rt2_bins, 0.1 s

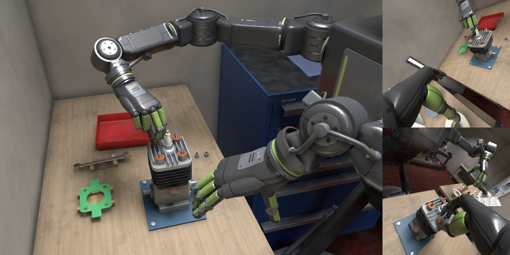R 495 -232 205, -8 19 -98, -37 90 21, 14, tips 16 32 124, 25 61 126, 6 61 125, -10 43 56, -22 42 50. L 453 112 276, 0 0 -100, -78 62 0, 96, tips 15 12 123, 21 -106 124, 4 -106 125, -13 -107 122, -28 -104 102. Base. Camera 667 438 706, -31 -76 -57, -93 38 0

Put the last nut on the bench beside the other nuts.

0 127 128 128 124 128 86 218 128 128 128 128 129 128 128 128 128 128 128 128 128 128 128 128 128 128 128 128 128 0 128 128 128 128 128 128 128 128 128 128 128 128 128 128 128 128 128 128
